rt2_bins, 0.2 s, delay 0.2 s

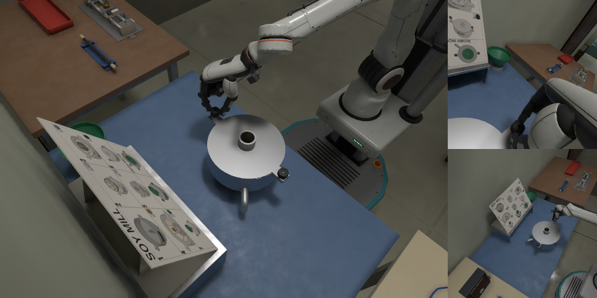R 635 -217 177, 15 9 -98, 50 -87 0, 11, tips 21 44 176, 22 89 177, 9 64 88, -14 60 80, -31 60 72. Base. Camera 1032 284 888, -37 -42 -83, -78 62 4

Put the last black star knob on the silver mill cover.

0 128 128 124 128 128 128 255 128 128 128 128 128 128 128 128 128 128 128 128 128 128 128 128 128 128
